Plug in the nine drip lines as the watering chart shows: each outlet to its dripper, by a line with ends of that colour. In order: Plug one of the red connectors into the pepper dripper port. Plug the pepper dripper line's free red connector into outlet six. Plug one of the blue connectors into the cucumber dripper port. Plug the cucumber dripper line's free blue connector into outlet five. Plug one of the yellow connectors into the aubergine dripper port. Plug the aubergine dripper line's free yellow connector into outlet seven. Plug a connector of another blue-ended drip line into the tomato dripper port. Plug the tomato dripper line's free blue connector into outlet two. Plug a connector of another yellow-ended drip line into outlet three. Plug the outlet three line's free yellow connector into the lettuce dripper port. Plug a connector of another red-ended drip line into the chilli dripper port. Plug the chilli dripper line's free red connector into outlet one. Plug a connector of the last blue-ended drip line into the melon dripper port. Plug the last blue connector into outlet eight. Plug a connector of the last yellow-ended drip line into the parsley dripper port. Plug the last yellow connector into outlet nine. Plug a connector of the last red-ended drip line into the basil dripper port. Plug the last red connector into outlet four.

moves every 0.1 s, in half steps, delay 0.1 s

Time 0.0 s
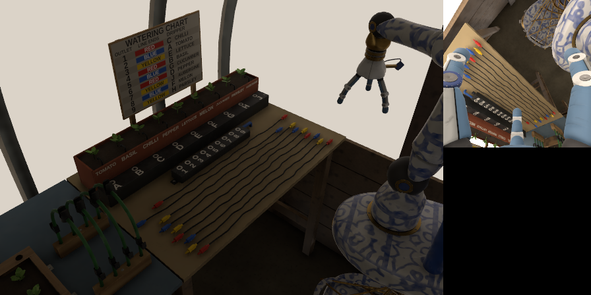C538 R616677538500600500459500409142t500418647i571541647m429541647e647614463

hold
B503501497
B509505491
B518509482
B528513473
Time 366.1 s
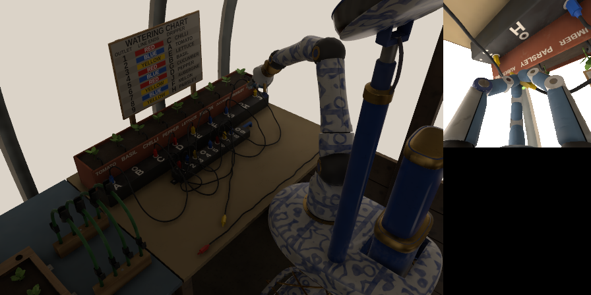C538 R529717636465573558422443525002t500496643i512503645m490505645e579632531

R465568517487514548500
R477568508485510538500
R486558501486506529500
R490542497491500520500
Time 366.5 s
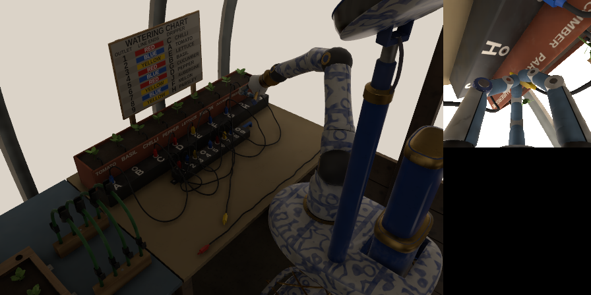C538 R522730640449566555446425539002t500496643i512503645m490505645e590646544

R495524497494498510500t500508495i482493489m517491489
R498512499t500504497i486496492m513494492
hold
hold
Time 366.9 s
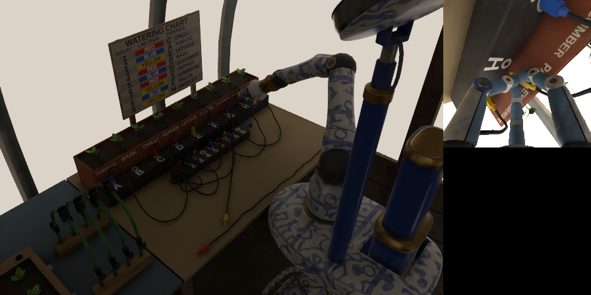C538 R520734639444564553452423542002t500496643i512503645m490504645e595653548

Rt500505498
hold
hold
R498500499
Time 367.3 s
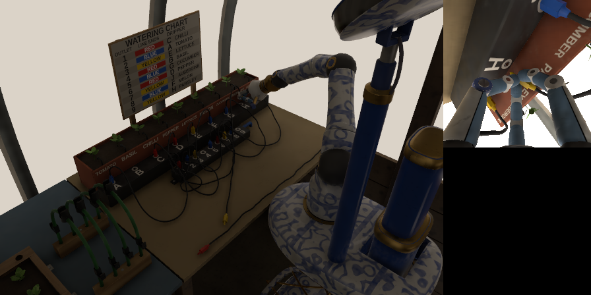C538 R521734639444564553451423542002t500496643i512503645m490504645e595653548

R499502497
hold
hold
hold
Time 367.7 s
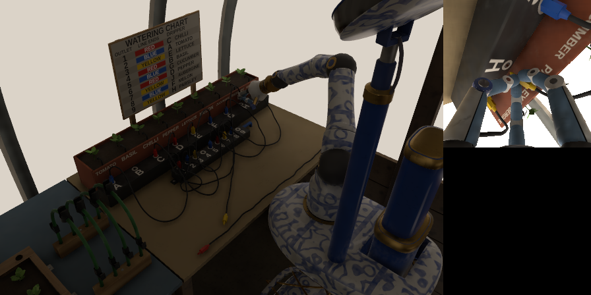C538 R520735639444564553451423542002t500496643i512503645m490505645e595653548

hold
R500498500
hold
hold
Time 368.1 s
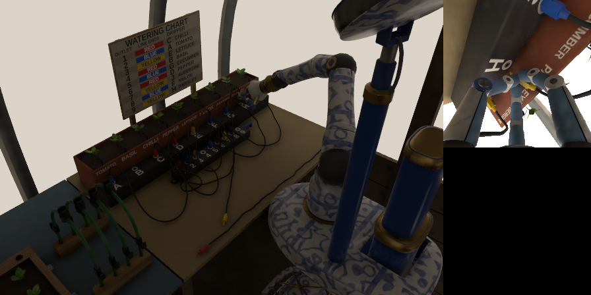C538 R520735639444564553451423542002t500496643i512503645m490504645e595653548

hold
R500502500500500504500
R500504500498500508500
R502508501497500514500
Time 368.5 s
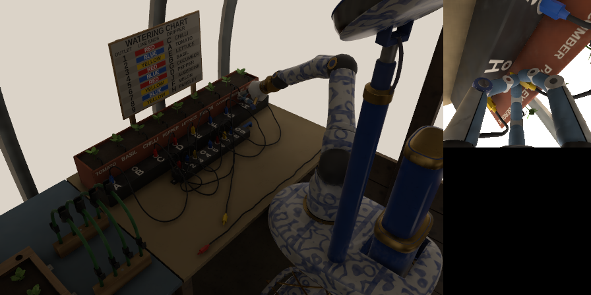C538 R520735639443563552453423542002t500496643i512503645m490505645e596654549

R502510501496500519500
R502510501498500520500
R499508502499500518500
R502508501498498515500
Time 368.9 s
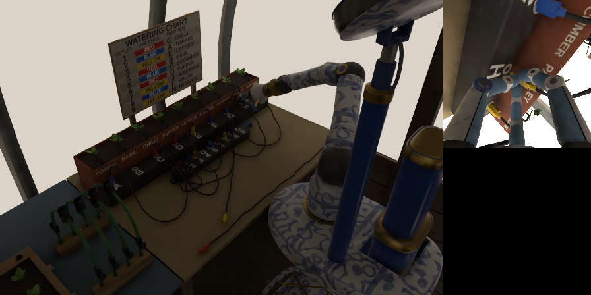C538 R520737639435557551463418544002t500496643i512503645m490505645e605662551

R502506501499498511500
R502502501499500506500
R500500500
hold
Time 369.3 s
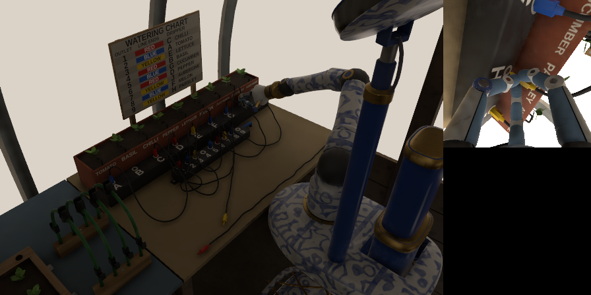C538 R520737640431553550469416545002t500496643i512503645m490505645e610669552

hold
R498500499494500494500
R497500501490500490500
R496498502490500490500t500507497i485495492m515493492
R498498503490500490500
